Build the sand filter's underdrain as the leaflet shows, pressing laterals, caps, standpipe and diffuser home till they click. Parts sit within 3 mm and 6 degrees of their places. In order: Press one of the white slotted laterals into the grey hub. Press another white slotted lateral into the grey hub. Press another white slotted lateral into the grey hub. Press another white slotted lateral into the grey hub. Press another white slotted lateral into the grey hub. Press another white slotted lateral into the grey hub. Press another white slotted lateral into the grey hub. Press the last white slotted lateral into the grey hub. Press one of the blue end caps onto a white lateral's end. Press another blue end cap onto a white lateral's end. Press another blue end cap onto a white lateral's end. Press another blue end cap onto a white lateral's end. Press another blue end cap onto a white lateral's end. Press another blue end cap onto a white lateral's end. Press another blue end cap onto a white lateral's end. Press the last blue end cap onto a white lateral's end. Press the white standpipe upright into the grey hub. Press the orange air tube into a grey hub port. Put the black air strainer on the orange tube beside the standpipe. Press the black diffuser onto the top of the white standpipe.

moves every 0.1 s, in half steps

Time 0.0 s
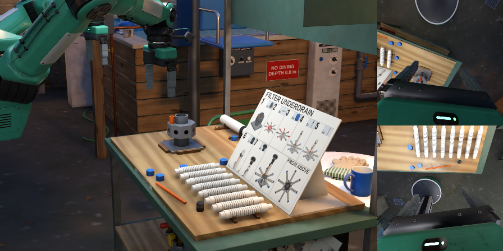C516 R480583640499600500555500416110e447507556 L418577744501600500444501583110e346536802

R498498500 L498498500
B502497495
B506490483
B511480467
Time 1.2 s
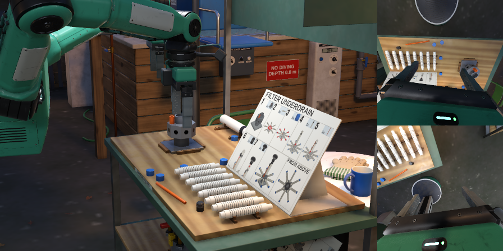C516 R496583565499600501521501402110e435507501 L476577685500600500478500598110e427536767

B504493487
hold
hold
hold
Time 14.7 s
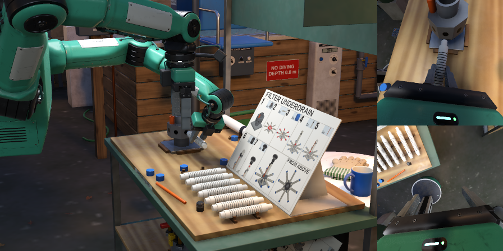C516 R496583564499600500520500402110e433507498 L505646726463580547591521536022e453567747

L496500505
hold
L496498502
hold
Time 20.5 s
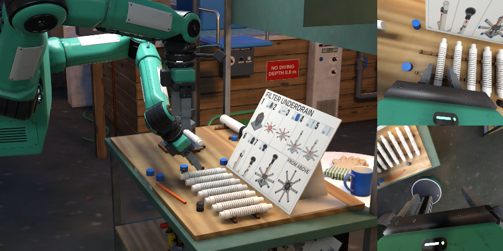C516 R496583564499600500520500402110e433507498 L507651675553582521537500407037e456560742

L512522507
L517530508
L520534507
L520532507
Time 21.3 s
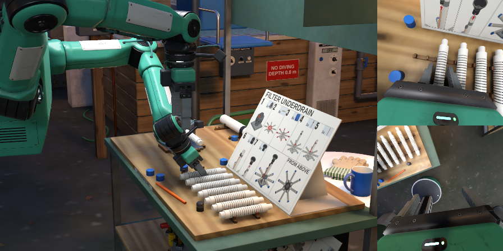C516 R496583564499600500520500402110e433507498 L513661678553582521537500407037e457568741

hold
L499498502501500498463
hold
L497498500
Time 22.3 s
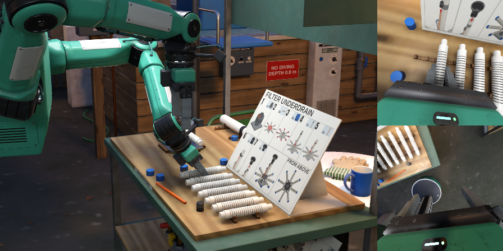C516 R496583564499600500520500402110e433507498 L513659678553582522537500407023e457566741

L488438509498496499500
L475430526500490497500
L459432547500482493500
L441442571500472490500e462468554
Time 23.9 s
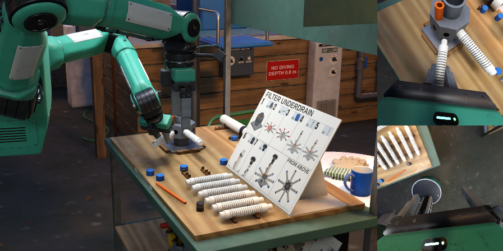C516 R496583564499600500520500402110e433507498 L478646728522582553592500461023e428559773

L499500504
L499498504
hold
L499498502
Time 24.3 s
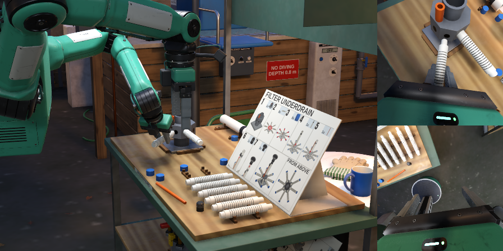C516 R496583564499600500520500402110e433507499 L478647729523582553592500461023e428559774

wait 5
L498498499
hold
hold
hold
L504500505
L508502509
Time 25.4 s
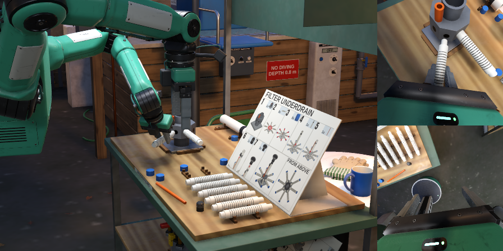C516 R496583564499600500520500402110e433507499 L478647729523582553592500460023e428560773

L509500512
L506498515
L505498514
L505498514
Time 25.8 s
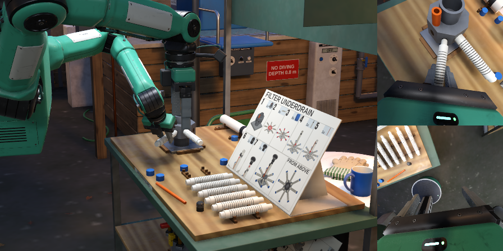C516 R496583564499600500520500402110e433507499 L480647731522582553592500461023e426560774

L505498519
L506498525
L508502526
L509506524
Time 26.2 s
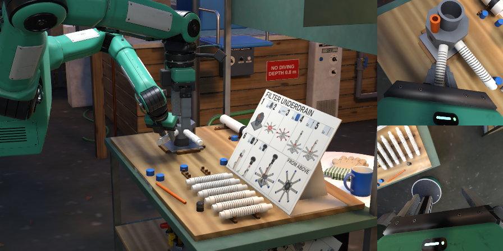C516 R496583564499600500520500402110e433507498 L482647736523582552592500460023e424560776

L507506523
hold
L502502511e506492495
L497498498e512492491
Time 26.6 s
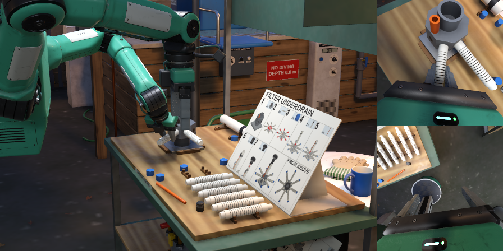C516 R495583564499600500520501402110e434506499 L482647736523582552592500460023e424559776

L495498494
L493498490
L492498491
hold
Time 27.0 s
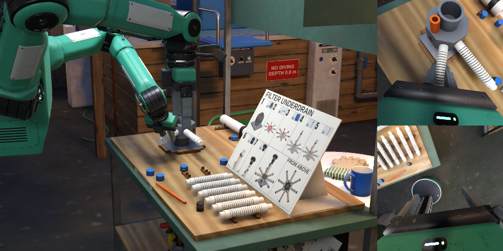C516 R496583565499600500520500402110e433507499 L482647736523582552592500460023e425559776

hold
hold
L497498500
L501500506500500500515
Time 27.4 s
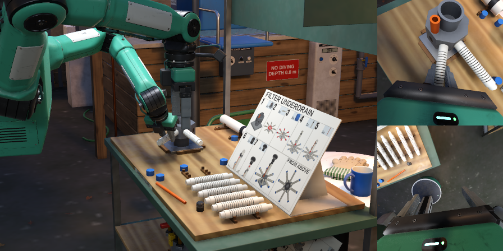C516 R496583564499600500520500402110e433507498 L482647735523582552592500460022e425559776

L500500507
hold
hold
L498498499
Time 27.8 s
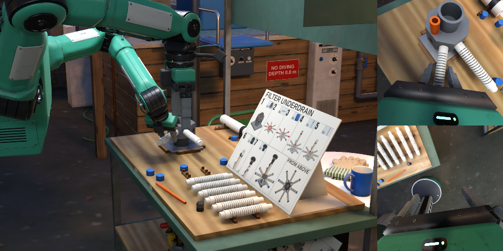C516 R496583564499600500520500402110e433507499 L482647736523582552592500460038e424559776

L496490495
L493480487
L489466474
L489456459500504500500
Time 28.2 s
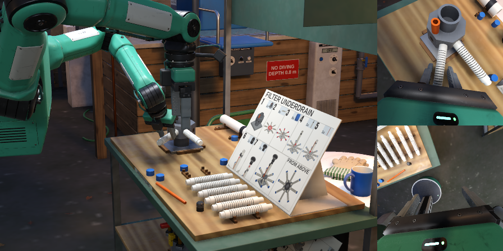C516 R496583564499600500520500402110e433507499 L481642732523582552592500460038e424558775

L497454435502510501500
L504462412502518504500e557478455
L518474393502526504500e572480442
L531488383500532503500e580490425
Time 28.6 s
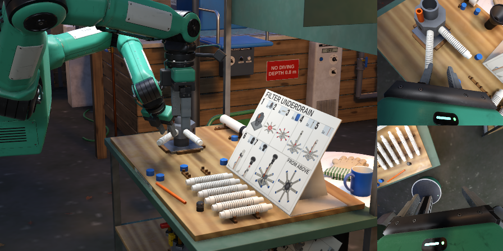C516 R496583564499600500520500402110e433507499 L483635712529582549584502446038e435553767

L544506380502536501500e581502421
L551520383501538498500e576514417
L558530388500540497500e567520415
L561536390500540497500e559524419
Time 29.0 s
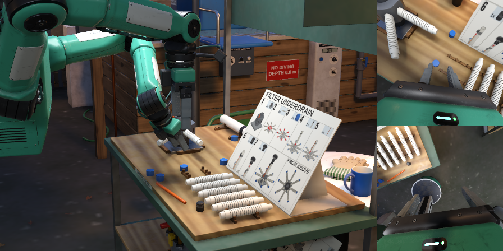C516 R496583564499600500520500402110e433507499 L494639690541581542568503427038e451555749

L563538397497540498500e547526428
L560536405496540499500
L551532423496534499500
L539526442496526499500
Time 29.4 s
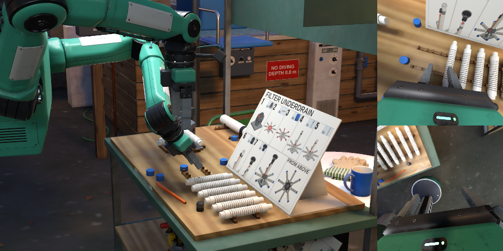C516 R496583564499600500520500402110e433507499 L507648668551582526544502410038e460560735

L526518462496518499500
L516510479497512498500
L507502490498506499500
hold
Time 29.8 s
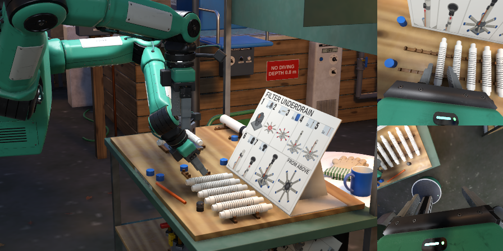C516 R496583564499600500520500402110e433507499 L511650663553582522537500407038e462563732

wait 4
L498498503
hold
L498498503
hold
hold
L500504503
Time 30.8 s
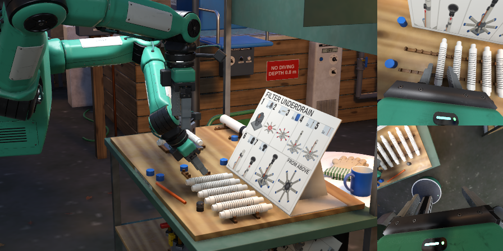C516 R496583564499600500520500402110e433507499 L511650663553582521537500407038e461563732

L506512505
L512522507e503514492
L518530509e504518491
L520534510e502518494
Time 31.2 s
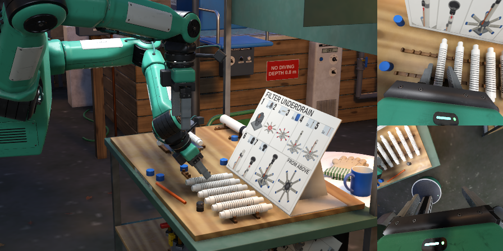C516 R496583564499600500520500402110e433507499 L514655665553582522537500407038e462565731

L518532509
L514524508
L509514504
hold
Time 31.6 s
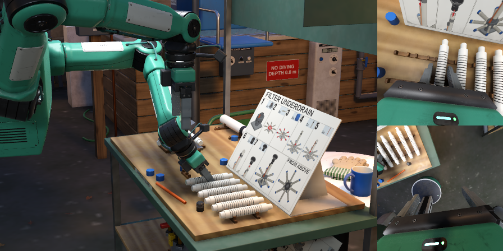C516 R496583564499600500520500402110e433507499 L518660666553582521537500407038e462569730

L499500502
L498498503500500500463
hold
hold
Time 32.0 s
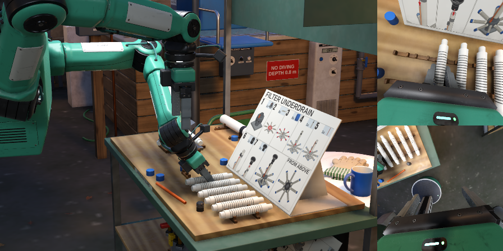C516 R496583564499600500520500402110e433507499 L518661666553582521537500407024e462569730

hold
hold
hold
L497488500
L497474500
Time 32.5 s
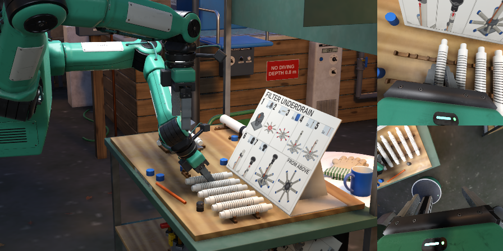C516 R496583564499600500520500402110e433507499 L518659666553582522537500407022e462568730

L495454504
L490438507497500500500
L473426519492500504500e478450541
L455424533486502509500e462446566
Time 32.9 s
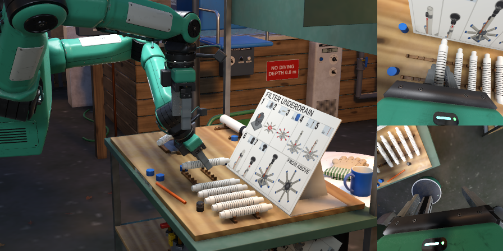C516 R496583564499600500520500402110e433507499 L515648668552583519537498407022e460561736

L438420545480502513500e442452592
L426420557477500513500e424456606
L419426569477500513500e409462606
L418438581479500511500e391476613
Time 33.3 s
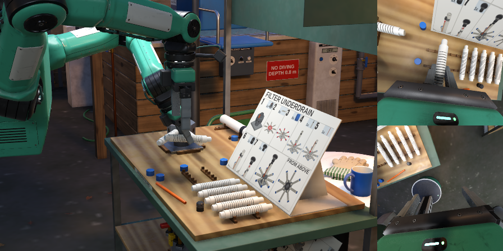C516 R496583564499600500520500402110e433507498 L498630682544590504537486408022e444551758

L419450589480500510500e378488608
L422462596481498508500e365496601
L424476603482498507500e355514591
L426486607484498505500e341524583
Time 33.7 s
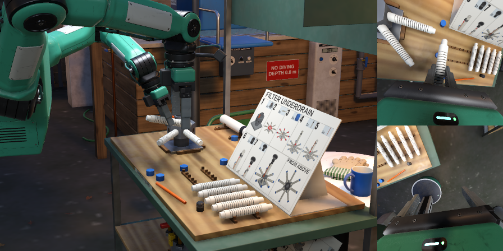C516 R496583564499600500520501402110e433507498 L483622703540591492538476411022e415550780

L426500610484496501500e333538567
L430514608486494495500
L437530603487494487500
L443546598487494480500
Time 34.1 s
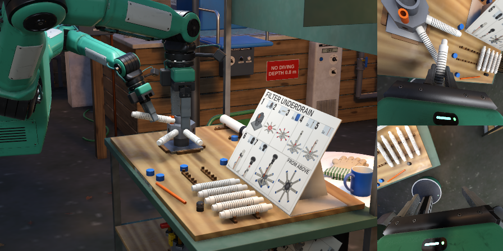C516 R495583564499600500520500402110e433507498 L470626723544588485540465415022e377560792

L451560591489492474500
L458568581492492471500
L467566566495494474500
L475556549497496478500
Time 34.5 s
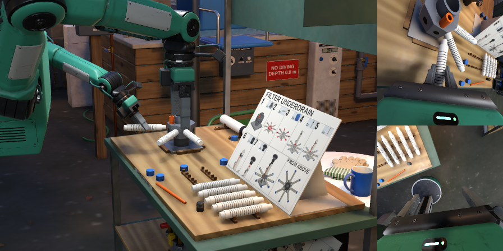C516 R495583564499600500520500402110e433507499 L461639741561577482536452420022e348569790

L484538531499498482500
L491522518500498487500
L494512508
L496506505
